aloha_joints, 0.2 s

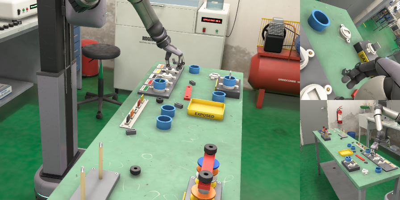R joints 125 39 28 123 -142 -35 100, 473 -113 68, 1 0 -100, 97 23 1, 23, tips 12 22 104, 20 57 105, 5 57 105, -9 34 56. Torso joints 818. Base. Camera 579 -1645 576, -12 91 -40, 99 16 6
[2.184, 0.672, 0.480, 2.140, -2.483, -0.608, 1.738, 0.28, 0.012, 0.022, 0.104, 0.020, 0.057, 0.105, 0.005, 0.057, 0.105, -0.009, 0.034, 0.056, 0.818, 0.000, 0.000, 0.000]

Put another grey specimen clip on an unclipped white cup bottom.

[2.344, 0.740, 0.147, 1.958, -2.507, -0.068, 1.404, 0.28, 0.013, 0.022, 0.104, 0.020, 0.057, 0.105, 0.005, 0.057, 0.105, -0.009, 0.034, 0.055, 0.818, 0.000, 0.000, 0.000]
